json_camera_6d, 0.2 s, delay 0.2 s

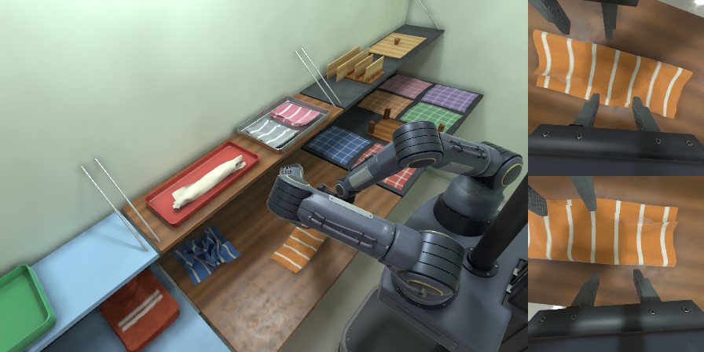R 267 179 1126, -5 65 75, 53 -62 57, 53. L 149 166 1133, 24 77 60, -53 62 -58, 50. Base. Camera 1013, -10 -72 -69
{"right": {"position": [0.267, 0.179, 1.126], "rotation": [-0.844, -0.431, 0.318, 0.534, -0.622, 0.574], "gripper": 0.053}, "left": {"position": [0.149, 0.166, 1.133], "rotation": [0.815, 0.173, -0.553, -0.527, 0.618, -0.583], "gripper": 0.050}, "base": [0.000, 0.000, 0.000]}

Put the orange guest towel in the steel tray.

{"right": {"position": [0.232, 0.214, 1.134], "rotation": [-0.791, -0.485, 0.372, 0.610, -0.587, 0.533], "gripper": 0.053}, "left": {"position": [0.146, 0.181, 1.176], "rotation": [0.759, 0.236, -0.607, -0.610, 0.585, -0.535], "gripper": 0.050}, "base": [0.000, 0.000, 0.000]}
